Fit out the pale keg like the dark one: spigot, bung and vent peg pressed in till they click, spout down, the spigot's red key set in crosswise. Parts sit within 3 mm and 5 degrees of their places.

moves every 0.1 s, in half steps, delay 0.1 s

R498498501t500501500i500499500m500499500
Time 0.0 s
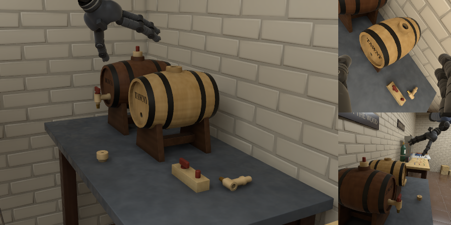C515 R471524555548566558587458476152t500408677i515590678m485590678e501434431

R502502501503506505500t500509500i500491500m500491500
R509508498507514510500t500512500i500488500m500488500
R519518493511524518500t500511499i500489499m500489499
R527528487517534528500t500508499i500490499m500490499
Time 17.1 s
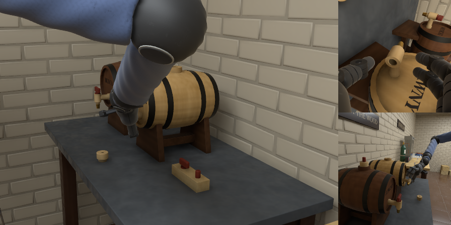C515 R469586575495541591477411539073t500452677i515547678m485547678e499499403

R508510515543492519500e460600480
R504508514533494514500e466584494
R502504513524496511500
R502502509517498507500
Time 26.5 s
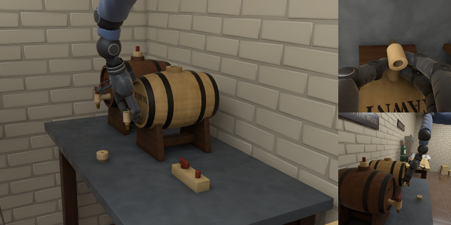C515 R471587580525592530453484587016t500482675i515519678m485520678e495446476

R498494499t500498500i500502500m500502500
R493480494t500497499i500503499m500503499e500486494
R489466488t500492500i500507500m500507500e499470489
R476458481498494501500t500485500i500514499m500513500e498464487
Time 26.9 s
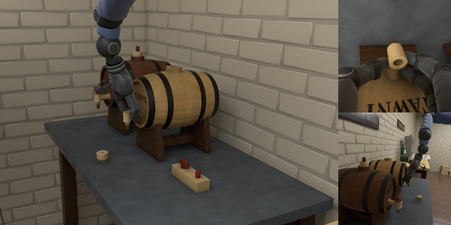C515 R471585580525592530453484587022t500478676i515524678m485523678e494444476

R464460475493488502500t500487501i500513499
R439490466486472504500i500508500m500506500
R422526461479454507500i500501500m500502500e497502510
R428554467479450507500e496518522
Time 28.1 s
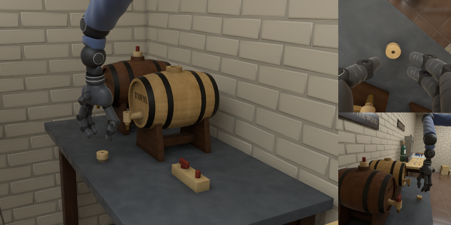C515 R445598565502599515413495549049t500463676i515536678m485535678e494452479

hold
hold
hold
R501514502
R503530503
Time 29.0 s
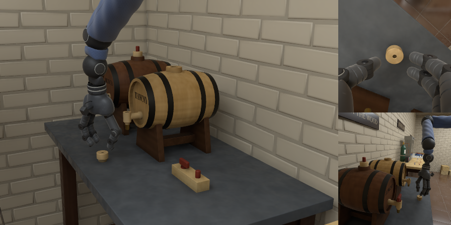C515 R446607566502599514413495550049t500463676i515536678m485535678e495461479

R498526499
R498520499
hold
hold
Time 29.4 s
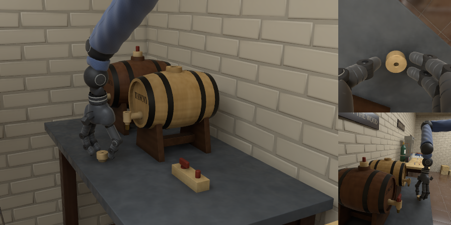C515 R447614566502599515413495549049t500463676i515536678m485535678e496471478

R498498501
hold
Rt500504500i500496500m500496500
Rt500505500m500495500
Ri500495500m500495500
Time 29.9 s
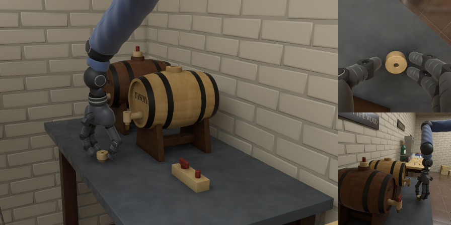C515 R447614566502599515413495550046t500465676i515534678m485533678e496471478

R496498501t500505500i500496500m500495500
Rt500504500i500496500m500495500
Rt500504500i500496500m500495500
Rt500504500i500496500m500495500
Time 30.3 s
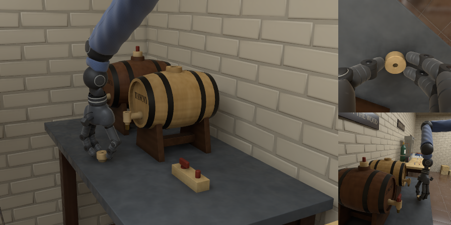C515 R446614566502599515413495550035t500471676i515529678m485528678e495471478

Rt500499500i500496500m500501500
Rt500499500i500496500m500501500
Rt500501499i500501500m500499499
Rt500506499i500498500m500495499
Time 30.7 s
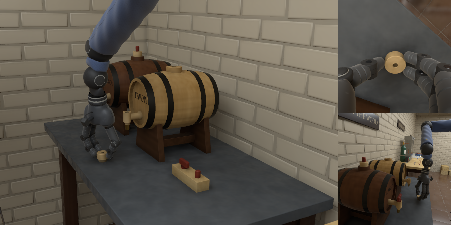C515 R446614566502599515413495550034t500470677i515525678m485528678e495471478

Rt500510497i500496498m500492498
Ri500494498
R498500499t500508498
Rm500492498
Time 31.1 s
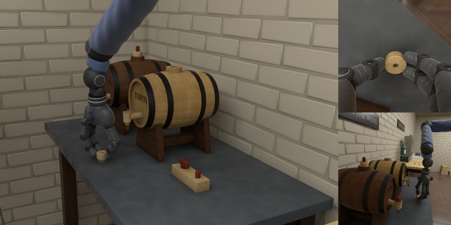C515 R446615566502599515413495550031t500473676i515525678m485527678e495471478

hold
Rt500508498
Ri500494499
Rt500509498
Rt500509497m500492498
Ri500494498
Rm500491498
R499496502t500509497i500493498
R499480502t500510497
R500460500
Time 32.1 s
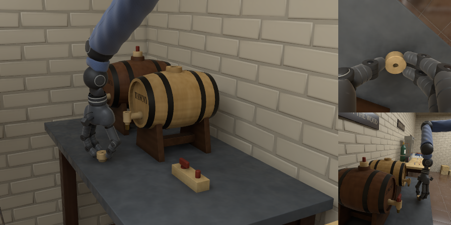C515 R446613566502599515413495550030t500473676i515525678m485526678e496470478

R500436500501500498500
R503412503503502497500m500490497e504436485
R507394506506504495500t500511497i500492498e500418485
R508384507506504495500e500414479
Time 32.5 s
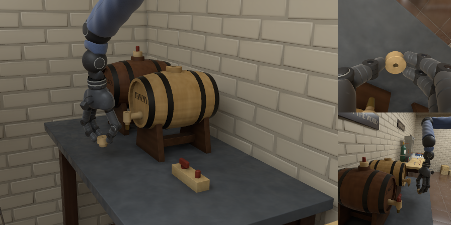C515 R447598566504598517414495550030t500473676i515525678m485526678e496461476

R510378507506504495500e500416473
R512378508506504495500e496416472
R514380510504506495500e490414476
R518380511504506495500e489418474
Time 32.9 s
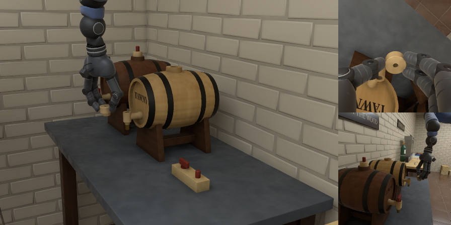C515 R450571568509597521415496553030t500473676i515525678m485526678e496441471

R528384518504504495500e487422471
R541390524503504497500e488432469
R557402533500506500500e489446474
R573414542499506502500e490460483
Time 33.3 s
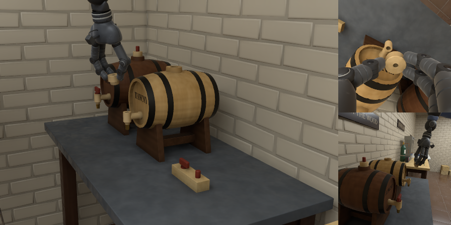C515 R458546572513596523418497557030t500473676i515525678m485526678e493423465

R586434550498504501500e492476498
R597450555497504503500e490484512
R600470558494504505500
R602482559494504505500
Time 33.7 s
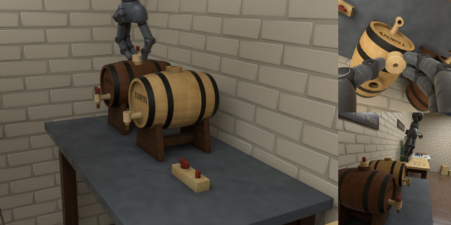C515 R479532583510597521420496560030t500473676i515525678m485526678e490416464

R595492554494504505500
R586496550494504505500
R570498539495502503500e487516551
R554498530498502501500e488510542
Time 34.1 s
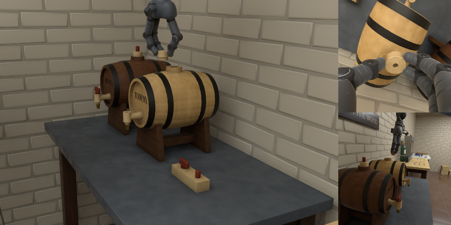C515 R499531595505599515422495562030t500473676i515525678m485526678e488419474

R535498523500502500500e491508531
R521498512500502500500
R509498505
hold
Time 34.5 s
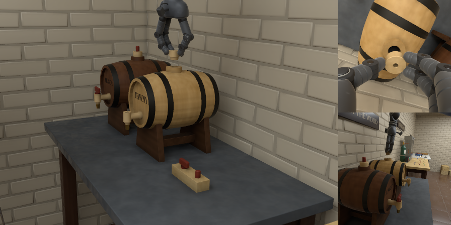C515 R507531599504599514422494563030t500473676i515525678m485526678e486420481

R496498499501500498500
hold
R498500501
R496512499
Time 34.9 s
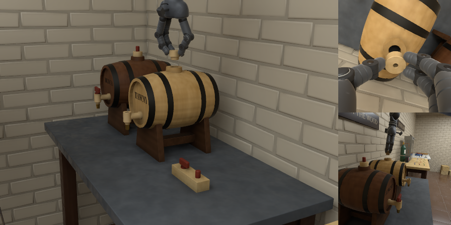C515 R507531599505599514422495563030t500473676i515525678m485526678e485420481

R494524498
R494526498
R494524498
R497520497
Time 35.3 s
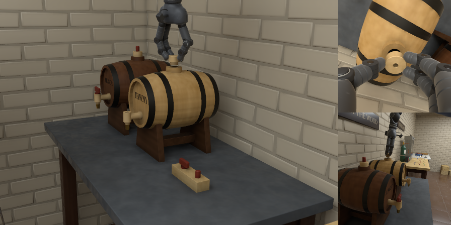C515 R506536599505599514422495563030t500473676i515525678m485526678e486423482

R499514498
hold
hold
hold
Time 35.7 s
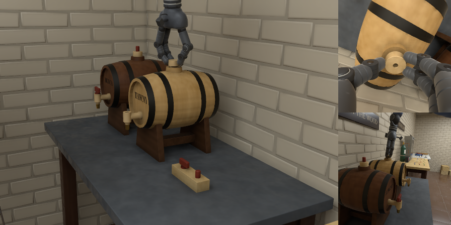C515 R506539598505599514422495563030t500473676i515525678m485526678e487425482

hold
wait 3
R498502499t500520492i500485495m500483494
R498508499t500531486i500476491m500474490
R498510499t500535483i500473489m500471488
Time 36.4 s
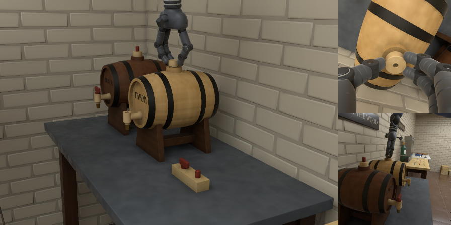C515 R506540598505599514422495563029t500474676i515524678m485526678e487425482

R498510499
R498514499
R498518499
R498524501
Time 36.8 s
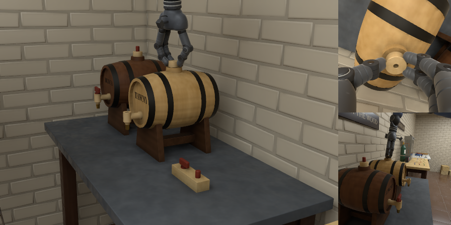C515 R506541598505599515422494563027t500475675i515524677m485525677e488426482

R498528501
R498532501
R496534499
R496534499
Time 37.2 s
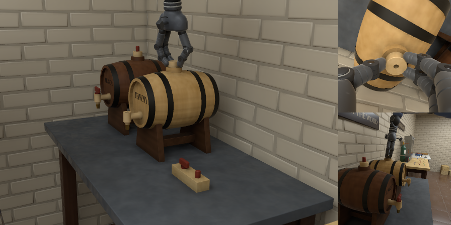C515 R506541598505599515422494563027t500475675i515524676m485525677e488427482

hold
hold
R496524501
R496516501
R496506501
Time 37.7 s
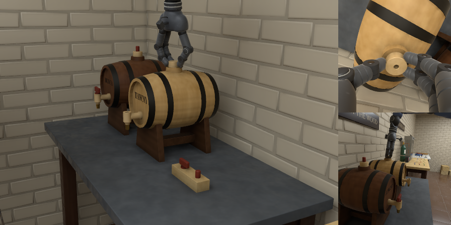C515 R506542598504599515423494563027t500475675i515524676m485526677e488427482

R496498501e497496503
R496494499e497494503
R496490499e497494503
hold
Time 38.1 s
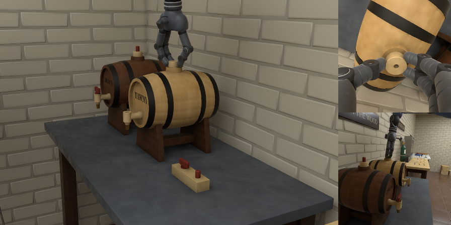C515 R506541598504599514422494563028t500475675i515524676m485526677e488426482

hold
R496494499t500527488i500480493m500478492
R496496499t500509497i500493498m500492498
Rt500499500i500501500m500501500
R496492499t500498500i500502500m500502500
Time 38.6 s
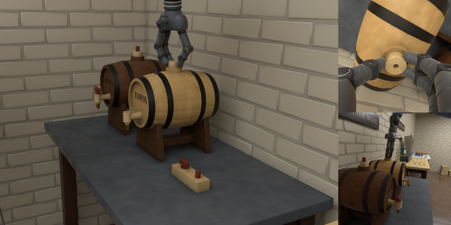C515 R506541599505599514422494563029t500473676i515525677m485526678e487426482

R499476498t500498500i500503500m500503500
R499462487503500497500t500497500i500504500m500504500
R505464454508506488500t500493500i500508501m500507500
R511478418512510481500e528476396
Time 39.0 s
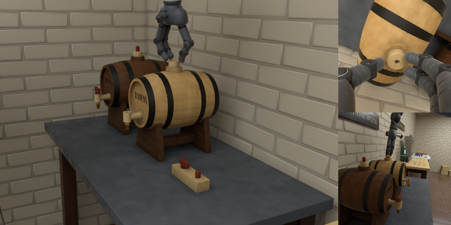C515 R507536596507598516423495563037t500470676i515529677m485530678e487423479

R518500393514512479500t500495501e534488376
R521526385513514485500e535512379
R520556393506514495500i500501500e533534401
R521578404499514504500i500501500e527548427
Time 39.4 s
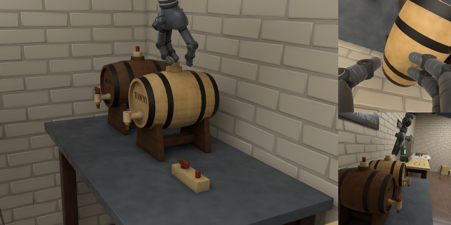C515 R512540570522595523430499571049t500463677i515534678m485535678e496422449

R521586414496512507500e524554438
R519586414495512509500e522554440
R518586409495512509500
R518586409495512509500
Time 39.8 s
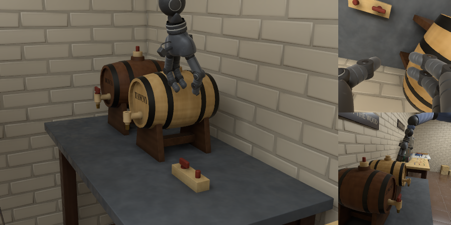C515 R517558553519596519437497577049t500463677i515535678m485535678e500430439

R519584412495512509500
R519584414495510509500e510552445
R516578421495510509500e507546454
R517568428496510507500
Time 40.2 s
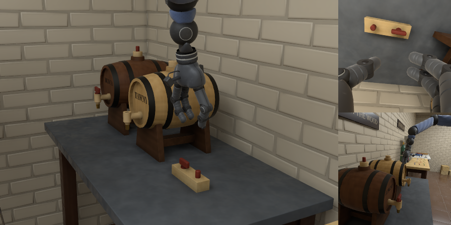C515 R521578532513598515444495582049t500463677i515535678m485535678e503442425

R513556441496508505500
R509544453497506503500
R505530468497504503500
R504518480498504501500
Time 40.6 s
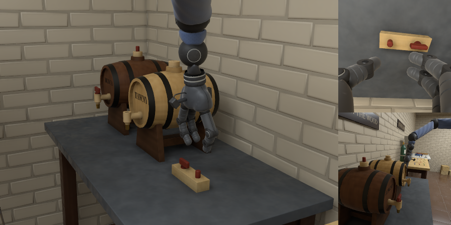C515 R524590519509599512449494586049t500463677i515535678m485535678e504452415

R500508492
hold
hold
hold
hold
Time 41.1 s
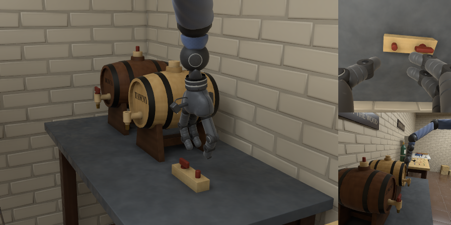C515 R524592518510599511450495586049t500463677i515535678m485535678e504453415

hold
R499496504
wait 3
R496514499t500509500i500492500m500492500e501512502
R496532499t500504499i500498500m500498500e502520507
